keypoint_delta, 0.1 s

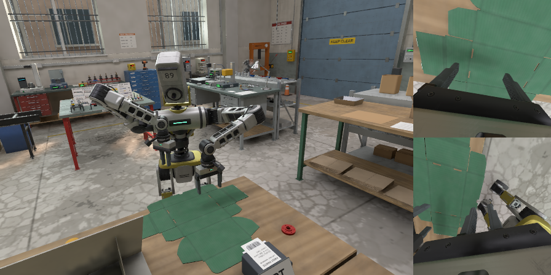R -229 523 1098, -1 100 0, -84 0 55, 25. L -18 619 1003, 0 100 1, -88 0 -47, 100. Base. Camera 1541, -2 34 94, 100 5 0

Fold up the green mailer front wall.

R503541511492500497510500501 L495518497502499496499500500 B500500500
